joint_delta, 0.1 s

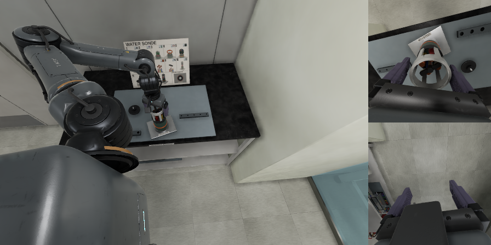R joints 4 1 7 96 1 -100 -8, 455 -301 837, 0 0 -100, 0 -100 0, 94. L joints 84 127 -108 130 -70 -12 151, 129 531 972, 0 1 -100, -87 50 0, 91. Torso joints 505. Base. Head 78 60. Camera 174 65 1622, 10 49 -87, 98 -21 0

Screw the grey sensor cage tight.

R500500500499500501500500 L521508489500492495618460 T501 B500500500
